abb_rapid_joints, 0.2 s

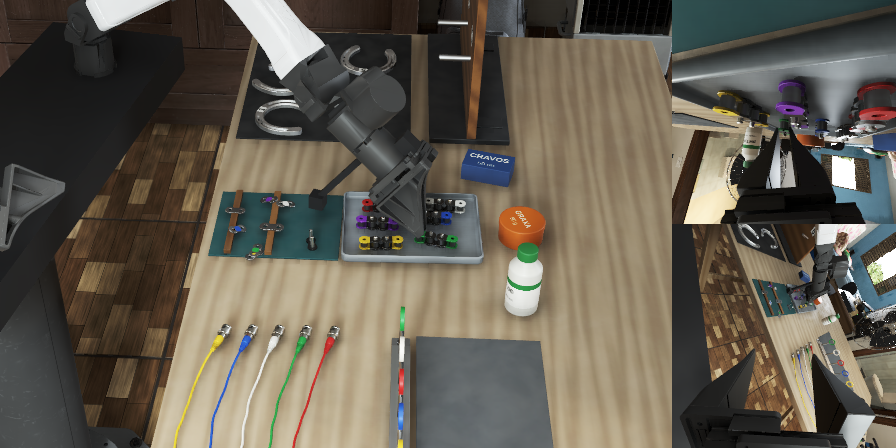R joints -17 -78 164 51 45 98, 218 -191 195, 67 53 -52, 72 -32 61, 75. L joints 23 57 73 -1 99 21, 647 64 27, 77 -15 -62, 5 98 -18, 13. Camera 835 -1191 1004, -19 77 -61, 97 24 0
T_ROB_R: MoveAbsJ [-17.3,-78.1,164.1,51.1,45.4,97.6], vmax, fine, tool0;
T_ROB_R: g_MoveTo 75.0;
T_ROB_L: MoveAbsJ [23.0,57.2,72.7,-1.0,99.4,20.6], vmax, fine, tool0;
T_ROB_L: g_MoveTo 13.5;

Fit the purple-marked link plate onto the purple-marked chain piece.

T_ROB_L: MoveAbsJ [22.1,55.0,77.1,-3.5,96.7,18.5], vmax, fine, tool0;
T_ROB_L: g_MoveTo 10.2;
